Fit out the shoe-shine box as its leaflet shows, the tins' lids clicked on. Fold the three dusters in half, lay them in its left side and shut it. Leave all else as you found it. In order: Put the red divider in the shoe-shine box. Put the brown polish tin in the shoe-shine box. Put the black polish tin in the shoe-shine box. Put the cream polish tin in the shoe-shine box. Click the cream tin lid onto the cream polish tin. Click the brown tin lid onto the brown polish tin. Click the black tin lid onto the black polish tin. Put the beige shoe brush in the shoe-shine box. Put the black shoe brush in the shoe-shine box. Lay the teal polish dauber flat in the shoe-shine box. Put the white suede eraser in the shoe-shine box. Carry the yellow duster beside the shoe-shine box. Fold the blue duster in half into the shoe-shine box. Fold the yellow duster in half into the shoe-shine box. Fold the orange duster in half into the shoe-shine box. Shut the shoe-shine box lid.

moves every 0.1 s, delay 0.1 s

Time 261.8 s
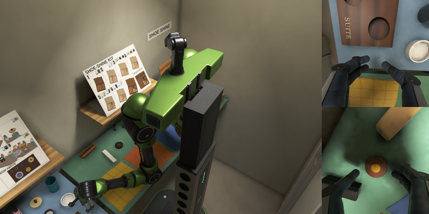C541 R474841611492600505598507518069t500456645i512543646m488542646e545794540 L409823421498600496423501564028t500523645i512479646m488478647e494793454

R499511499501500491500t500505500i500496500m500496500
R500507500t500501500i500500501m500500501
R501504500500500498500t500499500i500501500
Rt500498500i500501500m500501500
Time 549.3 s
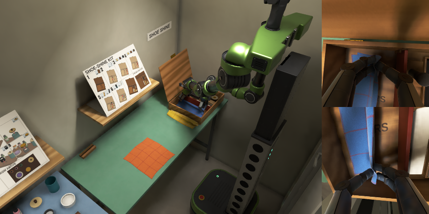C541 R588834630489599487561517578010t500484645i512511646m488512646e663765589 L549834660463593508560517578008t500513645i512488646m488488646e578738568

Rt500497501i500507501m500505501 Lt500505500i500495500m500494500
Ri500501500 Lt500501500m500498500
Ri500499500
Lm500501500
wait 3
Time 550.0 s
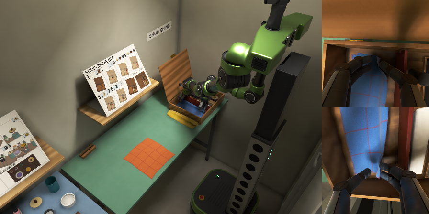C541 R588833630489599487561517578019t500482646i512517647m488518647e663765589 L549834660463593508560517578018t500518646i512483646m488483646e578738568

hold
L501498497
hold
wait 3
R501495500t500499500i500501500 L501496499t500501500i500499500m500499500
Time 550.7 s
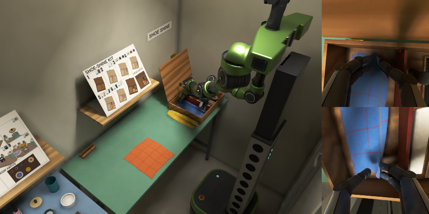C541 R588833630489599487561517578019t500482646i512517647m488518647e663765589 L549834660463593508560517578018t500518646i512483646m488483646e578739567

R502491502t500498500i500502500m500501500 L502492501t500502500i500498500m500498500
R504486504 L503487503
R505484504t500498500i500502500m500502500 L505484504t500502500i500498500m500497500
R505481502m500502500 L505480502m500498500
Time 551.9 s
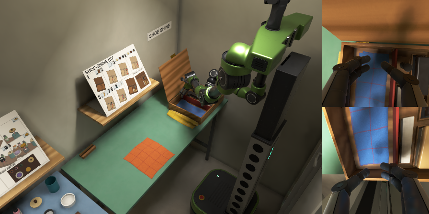C541 R590820630489599487561517578024t500479646i512520647m488520647e665765587 L551820660463593508560517578024t500521646i512480646m488480647e581746559

hold
L500499498
hold
R498498495i500501500 L498498495i500499500
R495497489501499499500 L494496491501500498500
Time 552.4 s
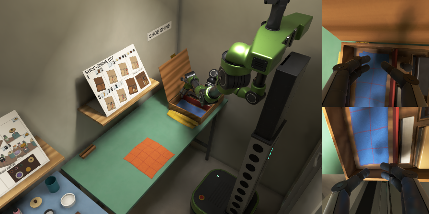C541 R590820630489599487561517578024t500479646i512520647m488520647e665765587 L551820659463593508560517578024t500521646i512480646m488480647e581746559

R490496481503499498500t500499500i500501500m500501500 L489495483501500495500t500501500m500499500
R486495473504500497500i500501500 L484494476502500493500i500499500
R482495468505500496500t500498500i500501500m500502500 L480494471503500492500t500502500i500499500m500498500
R480496465506500495500t500499500i500501500 L478495468503500491500i500499500m500499500
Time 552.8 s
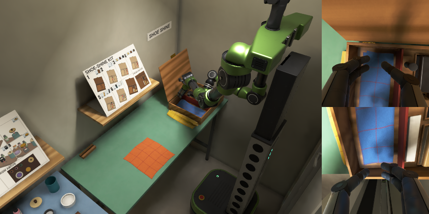C541 R586819623493599491561512578026t500478646i512521647m488521647e667765586 L547819653469595510561512578026t500522646i512479647m488479647e579750552

R479497465506500495500t500498500i500502500 L477497468503500490500i500498500m500498500
R478499466507500495500t500499500m500501500 L477500469503500490500t500501500m500499500
R477501467507500495500t500499500i500502500m500502500 L477502469503500491500t500501500i500498500m500498500
R477503468507500495500t500499500 L477503469503500491500t500501500m500499500
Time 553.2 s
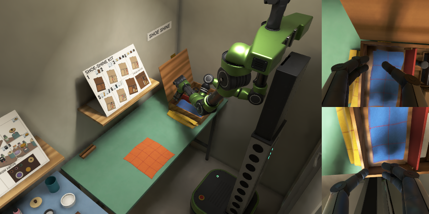C541 R579818612499600499561501579029t500476646i512523647m488522647e667765587 L539818643480597514562501578029t500524646i512477647m488477647e575754543

R476504468506500495500t500498500i500502500 L477503469503500491500t500502500i500498500m500498500
R476505468506500495500i500501500 L477504470503500490500i500499500m500499500
R475507469506500495500i500501500m500501500 L477508470503500490500t500502500i500499500m500499500
R476510470507500495500 L478511470503500490500i500499500m500499500
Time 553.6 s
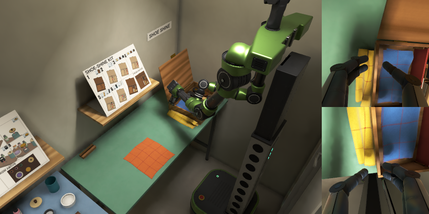C541 R571820601506600507561491579032t500475646i512524647m488524647e662765590 L532820633491598518562492578033t500525646i512476647m488476647e572756537

R477514472507500495500t500499500i500502500m500502500 L480515472504500490500t500501500i500498500m500498500
R478519474507499496500 L482520474504501490500
R482523479505500497500t500499500 L486523479503501492500
R489526487503500498500 L492526487
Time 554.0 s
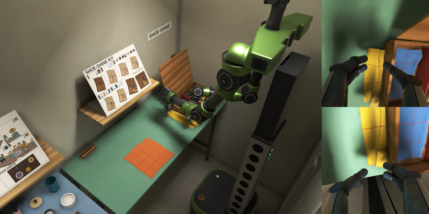C541 R562827592512598515560480578035t500474646i512526647m488526647e653764590 L525828623504597522561480577035t500526646i512474647m488474647e568756534

R496525494 L497525494
R500522499 L501521499
R502515500 L502514500
L502507501
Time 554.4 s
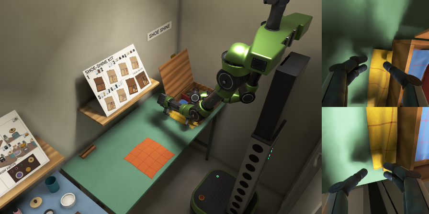C541 R562834591513598516560480577036t500473646i512526647m488526647e651764590 L524834622504597522561480577035t500526646i512474647m488474647e566755535

R502502500
R501500500
L501499499
hold
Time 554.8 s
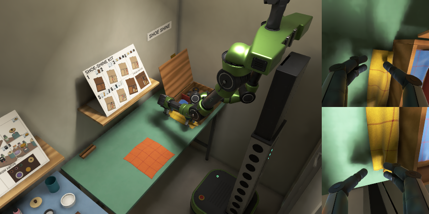C541 R562835591512598516560480578036t500473646i512526647m488526647e651764590 L525835623504597522561480577035t500526646i512474647m488474647e566755535

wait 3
L501500500
R501499500 L501500501
hold
hold
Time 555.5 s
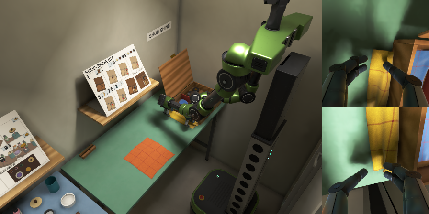C541 R562835591512598516560480578036t500473646i512526647m488526647e651764590 L525835623504597522561480577035t500526646i512474647m488474647e565755536

hold
R501501500 L501501500
R500503499499500501500 L501503499499500501500
R500506499498500502500 L501505499498500501500
R499508500497500502500 L501507499497500501500
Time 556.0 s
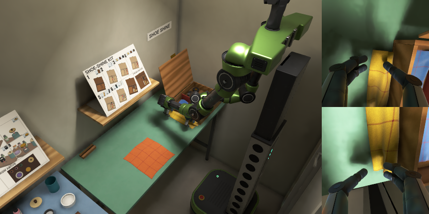C541 R562836591512598515560481578036t500473646i512526647m488526647e651764590 L525836623503598521561481577035t500526646i512474647m488474647e565754536

R500510500497500502500 L501508499497500501500
R500510500497500502500 L502509499497500502500
R500510500498500503500 L501508499497500502500
R500510500498500503500 L501508499497500502500
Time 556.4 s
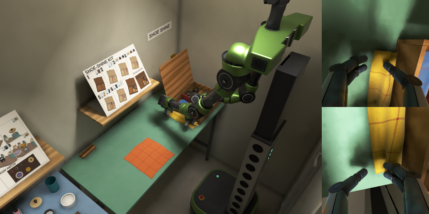C541 R561839592509599511560485578036t500473646i512526647m488526647e651764591 L525840623502598518561485578035t500526646i512474647m488474647e565753538

R500509500498500502500 L501507498497500502500
R499508500498500502500 L501508498497500502500
R500507500498500502500 L501506498
R500505500 L501504499
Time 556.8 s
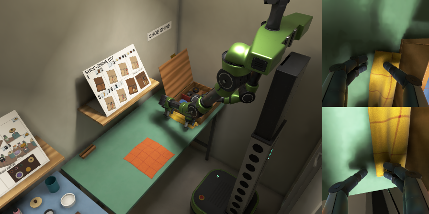C541 R561842592507599509561488579035t500473646i512526647m488526647e651764591 L525842622500599514561489578035t500526646i512474647m488474647e564752540

R501503499 L501502499499500500500
hold
R501500499
Rt500499500 L501499500
